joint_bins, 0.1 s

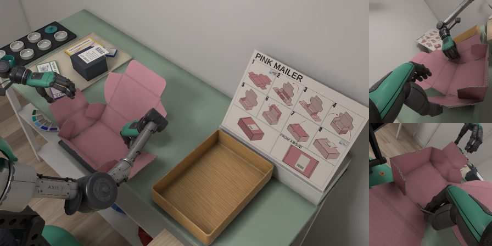R joints 42 24 -42 61 79 -80 -87, 496 -133 852, 3 0 -100, -20 98 -1, 0, tips 16 36 123, 22 49 125, 5 51 123, -12 53 120, -27 48 109. L joints -5 50 -14 108 103 -35 -63, 433 171 941, 30 -42 -86, -51 69 -52, 76, tips 15 -1 124, 21 -93 126, 4 -92 125, -13 -93 122, -28 -94 107. Torso joints 368. Base. Camera -13 -837 1947, 49 44 -75, 67 -74 0

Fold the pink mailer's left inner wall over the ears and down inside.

123 131 129 137 126 133 131 0 128 128 128 128 128 128 128 128 128 128 128 128 128 128 128 128 129 124 136 89 137 170 217 128 128 128 128 128 128 128 128 128 128 128 128 128 128 128 128 128 128 128
